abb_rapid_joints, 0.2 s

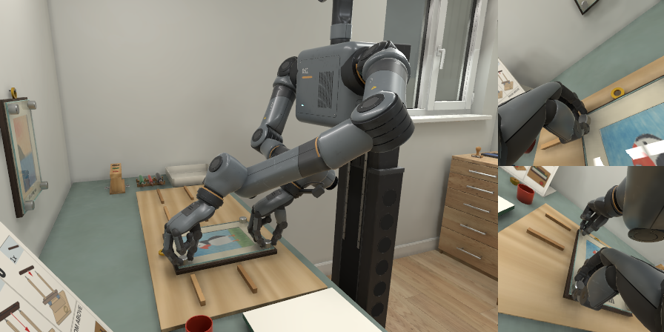R joints 36 -8 -84 79 -3 -99 106, 389 193 43, 2 0 -100, 97 -26 2, 13, tips 17 31 123, 25 61 125, 6 61 124, -14 43 56. L joints 46 55 -79 98 18 -56 91, 606 192 44, 2 2 -100, -98 -18 -3, 13, tips 15 -32 123, 25 -63 124, 6 -60 124, -14 -43 56. Torso joints 729. Base. Camera 735 886 425, -38 -89 -23, -92 39 0
T_ROB_R: MoveAbsJ [36.2,-7.6,-84.1,78.6,-2.7,-98.6,106.5], vmax, fine, tool0;
T_ROB_R: g_MoveTo 13.4;
T_ROB_R: Set_thumb [16.8,30.8,122.9];
T_ROB_R: Set_index [24.8,61.1,124.5];
T_ROB_R: Set_middle [5.6,60.5,124.1];
T_ROB_R: Set_ring [-13.6,42.9,56.1];
T_ROB_L: MoveAbsJ [46.0,54.7,-79.5,97.7,18.3,-56.4,91.0], vmax, fine, tool0;
T_ROB_L: g_MoveTo 13.0;
T_ROB_L: Set_thumb [15.5,-31.6,123.1];
T_ROB_L: Set_index [24.9,-62.7,124.5];
T_ROB_L: Set_middle [5.6,-59.6,123.8];
T_ROB_L: Set_ring [-13.6,-43.0,56.0];
Set_torso [728.9];
Set_base [0.0,0.0,0.0];

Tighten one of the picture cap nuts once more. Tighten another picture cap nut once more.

T_ROB_R: MoveAbsJ [37.8,-5.6,-85.5,81.2,-1.1,-97.0,105.0], vmax, fine, tool0;
T_ROB_R: g_MoveTo 0.7;
T_ROB_R: Set_thumb [16.8,29.8,122.9];
T_ROB_R: Set_index [24.8,62.1,124.5];
T_ROB_R: Set_middle [5.6,61.5,124.1];
T_ROB_R: Set_ring [-13.5,42.9,56.0];
T_ROB_L: MoveAbsJ [45.8,54.0,-79.2,97.5,18.2,-58.2,92.4], vmax, fine, tool0;
T_ROB_L: g_MoveTo 0.0;
T_ROB_L: Set_thumb [15.5,-30.6,123.1];
T_ROB_L: Set_index [24.9,-63.7,124.5];
T_ROB_L: Set_middle [5.6,-60.6,123.8];
T_ROB_L: Set_ring [-13.4,-43.2,56.0];
